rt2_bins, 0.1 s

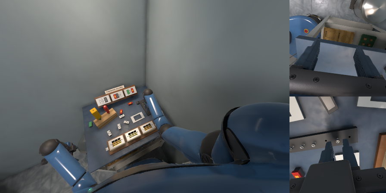R 572 -185 57, 0 0 -100, -98 -22 0, 23. L 341 400 94, 0 0 -100, 99 17 0, 72. Base. Camera 103 -22 851, 60 -18 -78, -28 -96 0

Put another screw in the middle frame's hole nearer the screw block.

0 128 128 123 128 128 128 193 128 128 128 128 128 128 59 128 128 128
